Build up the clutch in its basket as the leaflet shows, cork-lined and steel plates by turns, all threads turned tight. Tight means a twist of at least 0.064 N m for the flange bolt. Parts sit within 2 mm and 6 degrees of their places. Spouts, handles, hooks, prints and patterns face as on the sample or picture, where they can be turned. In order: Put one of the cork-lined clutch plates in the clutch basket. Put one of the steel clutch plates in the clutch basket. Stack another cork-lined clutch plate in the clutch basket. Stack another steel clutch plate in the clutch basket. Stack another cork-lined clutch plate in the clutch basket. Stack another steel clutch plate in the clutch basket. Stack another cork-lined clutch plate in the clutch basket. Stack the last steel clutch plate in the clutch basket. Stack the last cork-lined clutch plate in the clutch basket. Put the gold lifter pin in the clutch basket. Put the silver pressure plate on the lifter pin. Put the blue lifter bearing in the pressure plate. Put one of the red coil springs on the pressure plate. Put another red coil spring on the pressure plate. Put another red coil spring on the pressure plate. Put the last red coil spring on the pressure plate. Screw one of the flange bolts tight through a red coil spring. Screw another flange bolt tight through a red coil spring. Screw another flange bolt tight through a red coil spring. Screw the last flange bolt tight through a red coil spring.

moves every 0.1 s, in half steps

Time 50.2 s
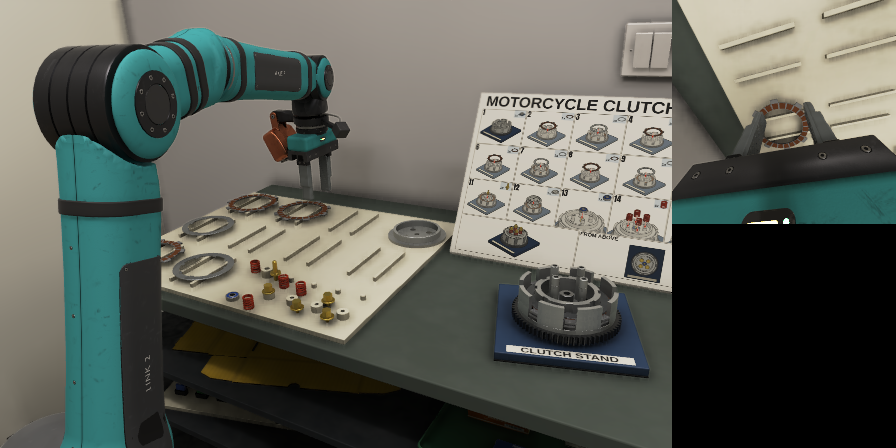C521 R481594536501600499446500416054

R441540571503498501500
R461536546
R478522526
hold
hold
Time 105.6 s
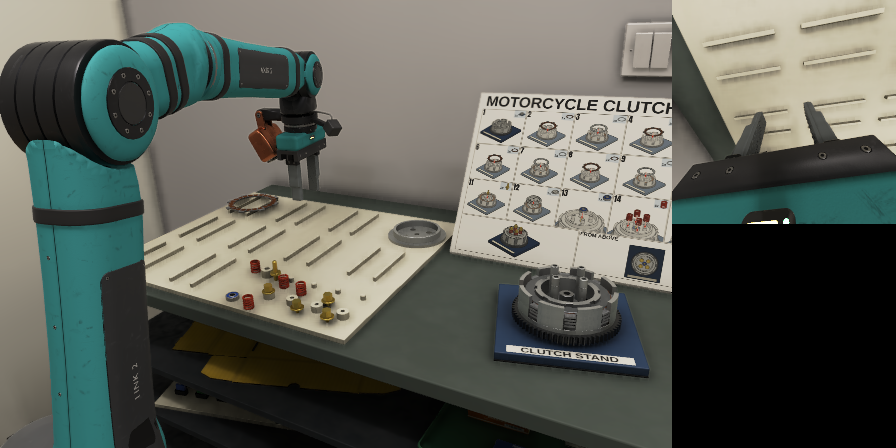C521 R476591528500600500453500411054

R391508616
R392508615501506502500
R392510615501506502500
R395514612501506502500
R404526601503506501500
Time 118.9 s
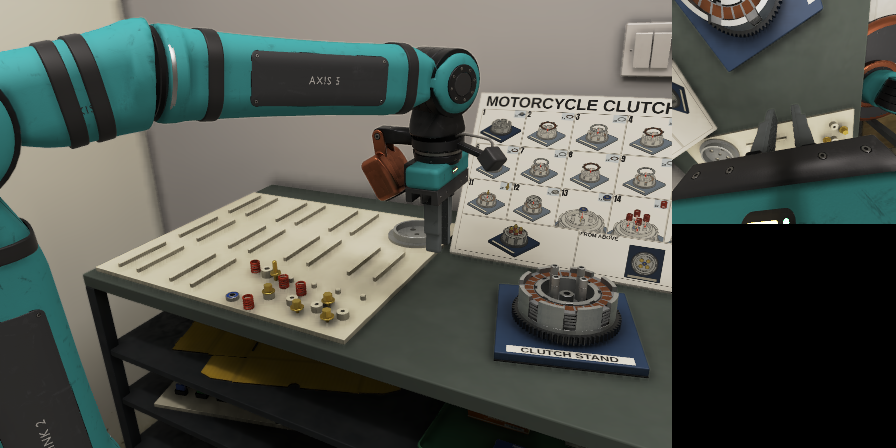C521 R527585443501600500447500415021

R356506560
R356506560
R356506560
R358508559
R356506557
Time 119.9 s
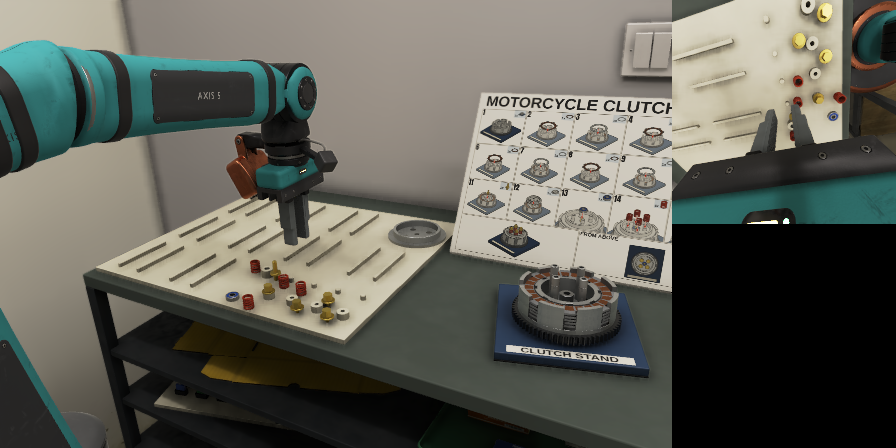C521 R475590465501600500447501415021

R419536532
R446532522
R470520512
hold
hold
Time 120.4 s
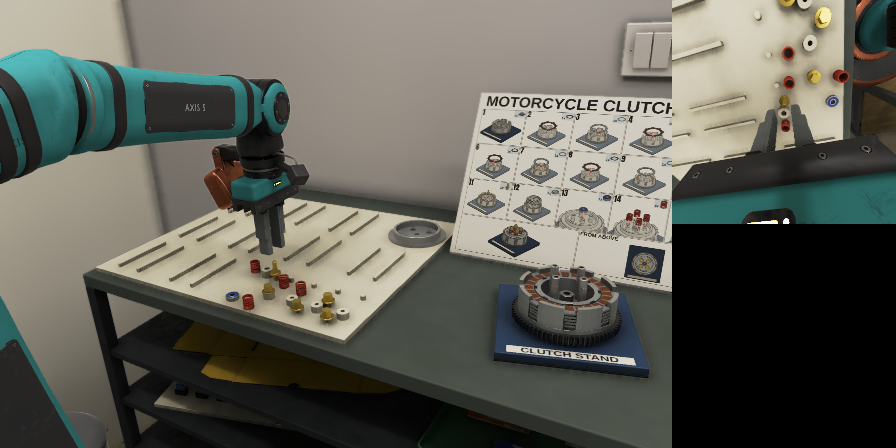C521 R466595469500600500447501415021

hold
hold
hold
hold
R500498500
R502500499
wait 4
R499506498
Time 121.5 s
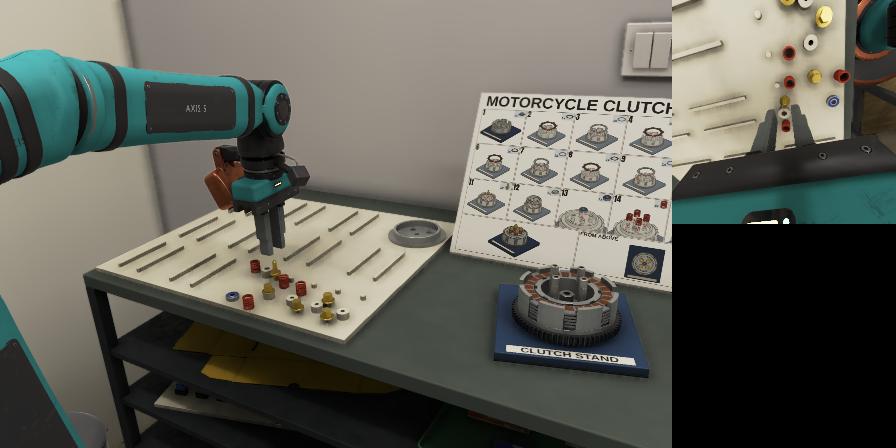C521 R466595469500600501447501415021

R499516498
R498526497
R498530497
R500530496
R500528496
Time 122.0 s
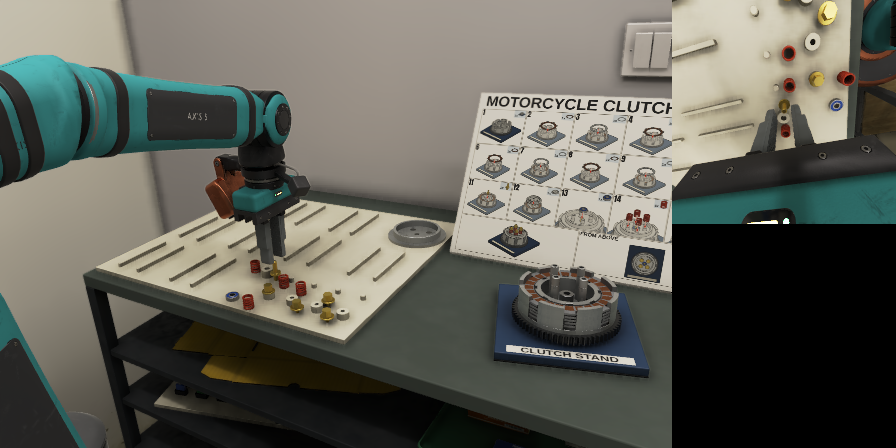C521 R466600469500600501447501415021

hold
hold
R499502498
hold
R499500498500500500479
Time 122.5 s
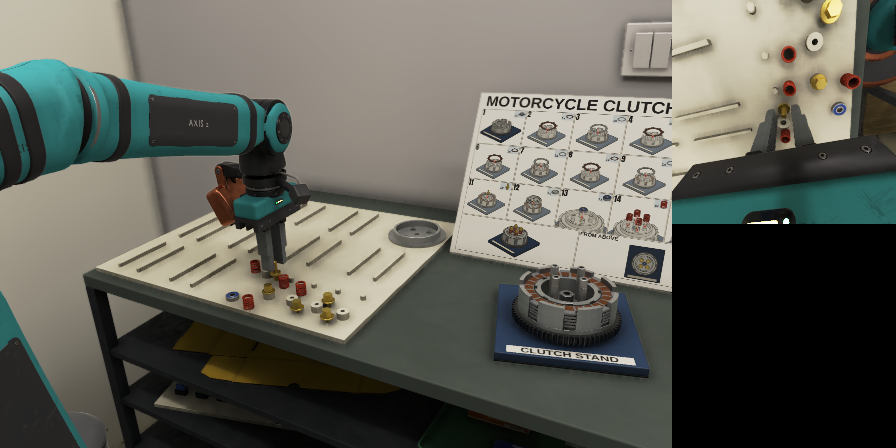C521 R466602469500600501447501415021

R499498498
hold
R499498498
R499494498
R499484498
R499472498
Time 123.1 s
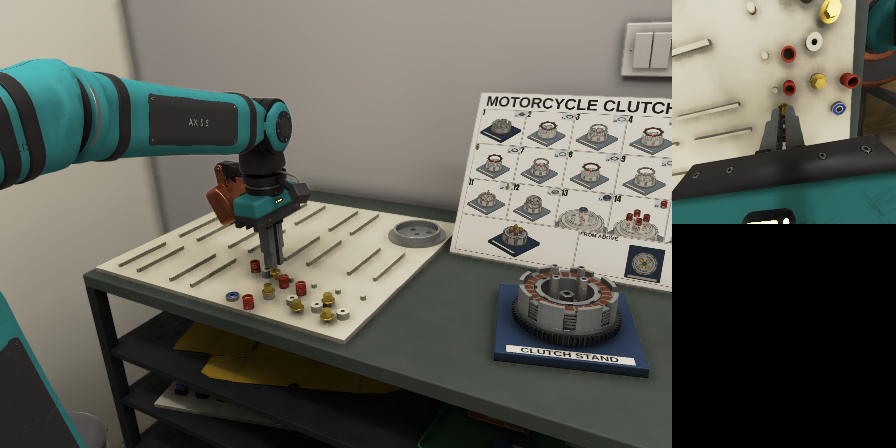C521 R466601469500600501447501415006

R499460498
R499456498
R499460498
R499472498
hold
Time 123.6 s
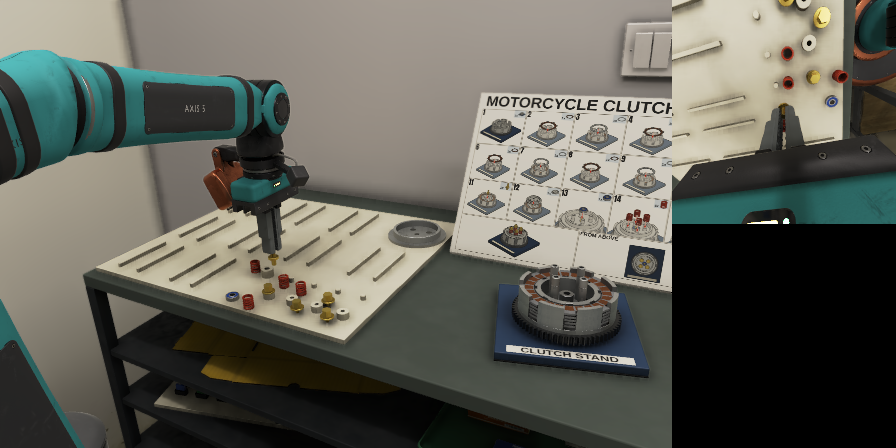C521 R466595469500600501447501415006

hold
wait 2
R510486494500498500500
R523474488
R549454476500494500500
R575440465500494500500
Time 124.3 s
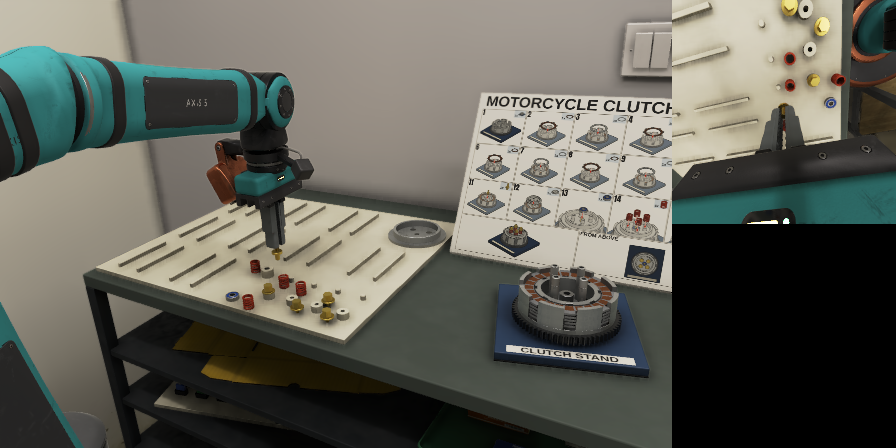C521 R469592468500600501448500415006

R600436457499490498500
R618440448499490498500
R629456443499490498500
R636470440499490498500
R639480438499490498500
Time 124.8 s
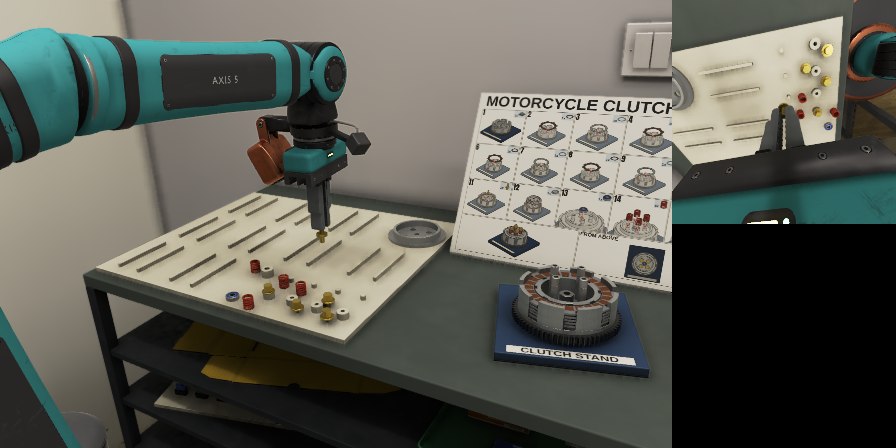C521 R490582459499600501453501412006

R642488439499490498500
R642490439499490498500
R641492437499490498500
R641490437499490498500
R641490437497490499500
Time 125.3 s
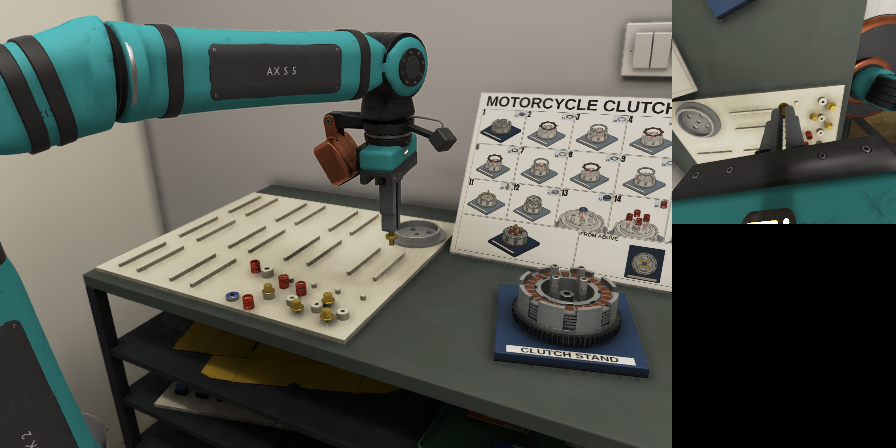C521 R516580448499600501459501409006

R641490437497490499500
R641492437497490499500
R641492437499488498500
R641492437499490498500
R641492437499490498500
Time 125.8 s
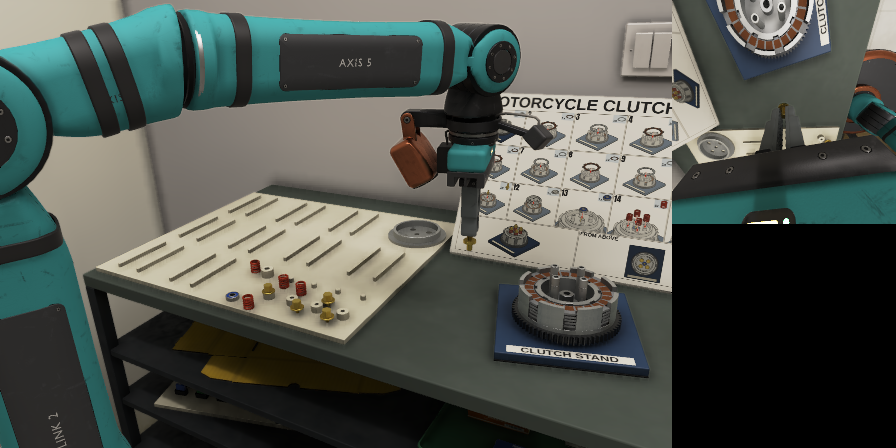C521 R543578437499600501466500406006

R639492439499490498500
R631494443499490498500
R616498448499490498500
R586512462
R557530474
